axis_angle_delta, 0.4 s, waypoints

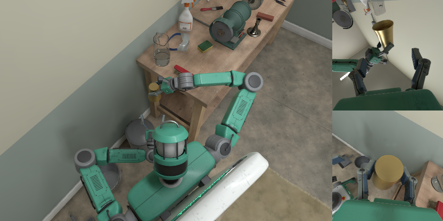R 484 -236 1104, 64 52 -57, 63 -78 0, 57. L 379 -151 1050, 72 -59 36, 64 77 0, 102. Base. Camera -137 146 2176, 38 -29 -88, -63 -78 -2

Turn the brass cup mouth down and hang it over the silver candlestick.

right position: 0.6 -1.2 0.5; rotation: -0.55 -0.27 -0.79 0.2; gripper: 4.8
left position: -0.8 0.4 0.8; rotation: -0.52 -0.85 0.04 0.4
base: 0.0 0.0 0.0
